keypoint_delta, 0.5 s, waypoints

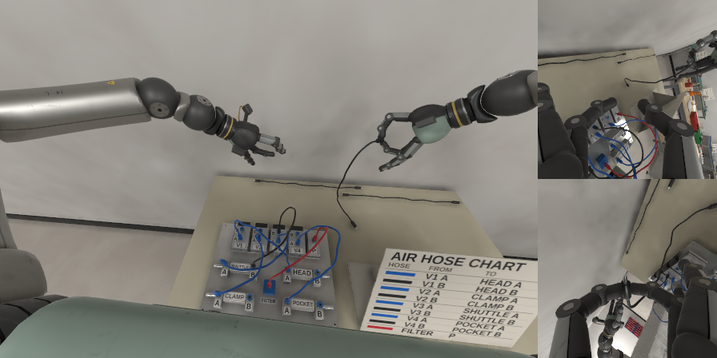R 322 323 421, -55 75 37, 24 57 -78, 6, tips 0 -14 129, 23 77 145, 0 10 131, -23 77 145. L 18 356 413, 77 62 15, 61 -66 -44, 30, tips 0 24 145, 23 -102 129, 0 -23 146, -23 -102 129. Base. Head 6 49. Camera 1555, 0 76 65, 100 0 0

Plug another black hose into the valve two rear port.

R418552501495494503492489513t500516489i500500500m500475480r500500500 L500500500497503502503497498t500501500i500499500m500500500r500500500 B500500500 E500499
